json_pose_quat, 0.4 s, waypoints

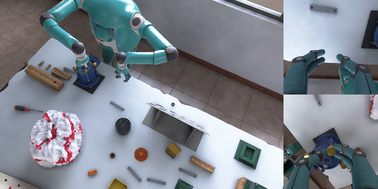R 440 50 243, 0 0 -100, 90 -43 0, 15, tips 0 -16 145, 12 17 146, -12 16 146. L 319 264 152, 1 -1 -100, 0 -100 1, 29, tips 0 24 145, 12 -23 146, -12 -23 146. Base. Camera 1022 740 1529, -42 -19 -89, -48 88 4
{"right": {"position": [0.440, 0.050, 0.243], "rotation": [0.001, -0.845, -0.535, 0.001], "gripper": 0.015, "thumb": [0.000, -0.016, 0.145], "index": [0.012, 0.017, 0.146], "middle": [-0.012, 0.016, 0.146]}, "left": {"position": [0.319, 0.264, 0.152], "rotation": [0.006, 1.000, 0.002, 0.003], "gripper": 0.029, "thumb": [0.000, 0.024, 0.145], "index": [0.012, -0.023, 0.146], "middle": [-0.012, -0.023, 0.146]}, "base": [0.000, 0.000, 0.000]}

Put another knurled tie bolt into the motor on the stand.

{"right": {"position": [0.440, 0.049, 0.214], "rotation": [0.001, -0.847, -0.531, -0.001], "gripper": 0.000, "thumb": [0.000, -0.004, 0.140], "index": [0.012, 0.005, 0.142], "middle": [-0.012, 0.007, 0.143]}, "left": {"rotation": [0.007, 1.000, 0.002, -0.003], "gripper": 0.030}}
